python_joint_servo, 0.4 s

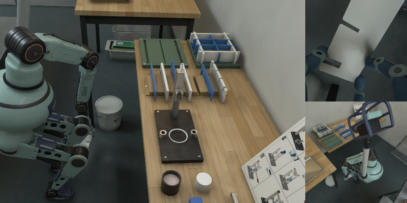R joints -43 107 73 -137 12 16, 131 263 134, -2 0 -100, -96 27 1, 55, tips 0 -58 150, 18 15 148, -17 17 148. Torso joints 86. Base. Camera 306 -1115 1556, 14 76 -64, 99 -12 7
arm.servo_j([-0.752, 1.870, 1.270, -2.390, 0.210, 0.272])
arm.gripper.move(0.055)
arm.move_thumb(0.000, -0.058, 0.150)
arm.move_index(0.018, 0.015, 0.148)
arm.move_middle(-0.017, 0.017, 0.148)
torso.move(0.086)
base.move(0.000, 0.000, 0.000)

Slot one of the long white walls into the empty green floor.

arm.servo_j([-0.710, 1.848, 1.220, -1.841, 0.149, -0.367])
arm.gripper.move(0.040)
arm.move_thumb(0.000, -0.032, 0.149)
arm.move_index(0.013, 0.000, 0.143)
arm.move_middle(-0.011, 0.000, 0.143)
base.move(0.000, 0.000, -0.001)
